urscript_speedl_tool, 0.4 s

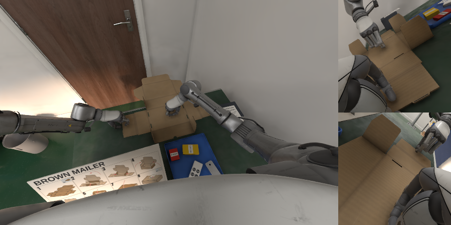R 21 724 443, -3 100 -1, -96 -3 -28, 0, tips 19 44 120, 20 54 121, 7 48 68, -11 47 60. L -275 722 362, 23 97 -4, -93 21 -29, 8, tips 17 -34 122, 18 -70 124, 7 -47 80, -11 -44 71. Base. Head -9 57. Camera 728, 0 84 54, 100 0 0

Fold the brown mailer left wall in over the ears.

speedl(in_tool([0.000, 0.000, 0.000, 0.00, 0.00, 0.00]), a=5) # right
rq_move(255) # right
set_thumb([0.000, 0.000, 0.000]) # right
set_index([0.000, 0.000, 0.000]) # right
set_middle([0.000, 0.000, 0.000]) # right
set_ring([0.000, 0.000, 0.000]) # right
speedl(in_tool([-0.003, -0.006, 0.003, 0.00, 0.00, 0.00]), a=5) # left
rq_move(228) # left
set_thumb([0.001, 0.005, 0.002]) # left
set_index([0.000, 0.000, 0.000]) # left
set_middle([0.000, 0.000, 0.000]) # left
set_ring([0.000, 0.000, 0.000]) # left
set_base([0.000, 0.000, 0.000])
set_head([0.00, 0.00])
